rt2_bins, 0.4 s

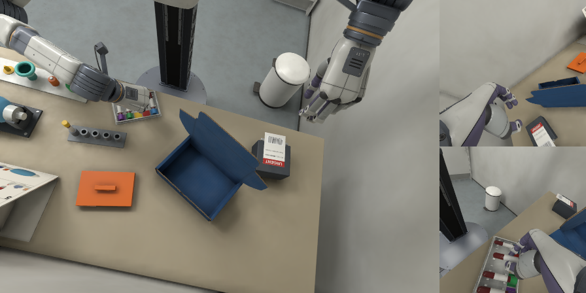R 385 -3 864, -19 -20 -96, -30 94 -14, 1, tips 15 35 125, 16 59 126, 6 44 68, -10 42 60, -21 41 55. L 459 424 1215, 0 0 -100, -100 0 0, 30, tips 15 -24 124, 24 -69 125, 7 -70 125, -10 -40 66, -21 -39 60. Camera 745 222 1612, -34 10 -93, -20 96 18

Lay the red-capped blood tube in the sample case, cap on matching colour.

0 120 137 117 129 181 151 255 128 128 128 128 128 128 128 128 128 128 128 128 128 128 128 128 128 128 128 128 128 176 128 128 128 128 128 128 128 128 128 128 128 128 128 128 128
